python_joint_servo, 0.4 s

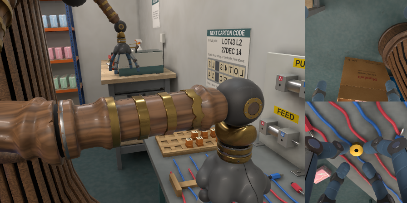R joints 86 52 -98 100 52 -90 89, 551 -493 867, -1 0 -100, 31 -95 0, 42, tips 0 -31 179, 30 0 179, 0 30 179, -31 0 179. L joints 107 119 -142 114 106 -34 142, 211 743 1023, 0 0 -100, 93 -38 0, 195, tips 0 110 179, 110 0 179, 0 -110 179, -110 0 179. Torso joints 476. Base. Camera 413 -862 1271, -1 96 -30, 100 -1 -5
right.servo_j([1.497, 0.910, -1.709, 1.753, 0.900, -1.578, 1.556])
right.gripper.move(0.042)
right.move_thumb(0.000, -0.031, 0.179)
right.move_index(0.030, 0.000, 0.179)
right.move_middle(0.000, 0.030, 0.179)
right.move_ring(-0.031, 0.000, 0.179)
left.servo_j([1.861, 2.076, -2.479, 1.991, 1.856, -0.597, 2.484])
left.gripper.move(0.195)
left.move_thumb(0.000, 0.110, 0.179)
left.move_index(0.110, 0.000, 0.179)
left.move_middle(0.000, -0.110, 0.179)
left.move_ring(-0.110, 0.000, 0.179)
torso.move(0.476)
base.move(0.000, 0.000, 0.000)

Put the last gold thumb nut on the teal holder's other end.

right.servo_j([1.496, 0.891, -1.739, 1.712, 0.877, -1.532, 1.545])
right.gripper.move(0.041)
right.move_thumb(0.000, -0.030, 0.179)
right.move_index(0.031, 0.000, 0.179)
right.move_middle(0.000, 0.031, 0.179)
left.servo_j([1.862, 2.076, -2.478, 1.992, 1.857, -0.598, 2.483])
